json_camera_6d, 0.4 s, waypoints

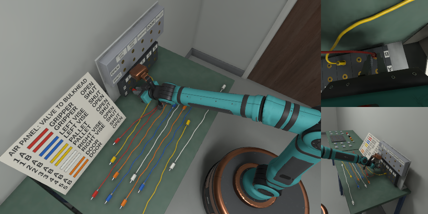R -122 -84 1010, -71 -12 69, -53 74 -42, 14. Camera 897, 2 -49 -87
{"arm": {"position": [-0.122, -0.084, 1.010], "rotation": [0.460, 0.667, 0.587, -0.532, 0.736, -0.419], "gripper": 0.014}}

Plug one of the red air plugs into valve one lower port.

{"arm": {"position": [-0.129, -0.088, 1.011], "rotation": [0.455, 0.671, 0.585, -0.537, 0.731, -0.421], "gripper": 0.000}}
